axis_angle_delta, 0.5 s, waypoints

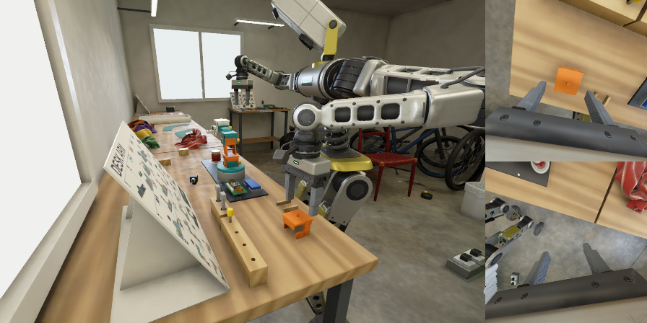R 330 -390 267, 0 0 -100, 74 -68 0, 64. L 234 392 84, 0 0 -100, 39 -92 0, 75. Base. Camera 405 864 352, -6 -95 -32, -100 6 -1

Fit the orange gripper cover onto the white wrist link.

right position: 0.0 0.0 0.0
left position: 0.2 -0.2 -4.8
base: 0.0 0.0 0.0
